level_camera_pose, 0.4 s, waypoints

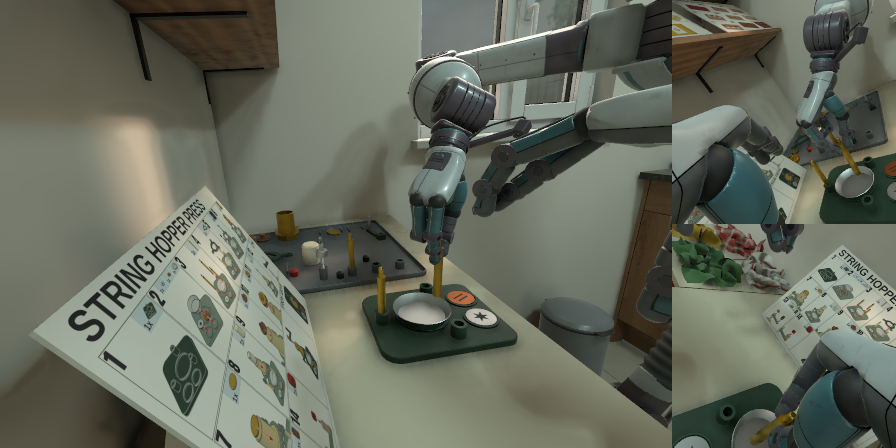R 153 205 466, 0 100 1, -70 0 -71, 2, tips 21 41 153, 25 70 155, 9 56 79. L 197 111 250, -27 90 35, 54 44 -71, 119, tips 21 14 152, 30 -130 154, 6 -130 154. Base. Camera 344, -2 30 95, 100 7 0
R538551367500600501430500429002t500500500i500500500m500500500 L549528313473590535554544429119t500500500i500500500m500500500 B500500500

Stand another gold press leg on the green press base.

R543554354499600500435500424000t501508498i502490497m500499500 L549527313473590535554545429119
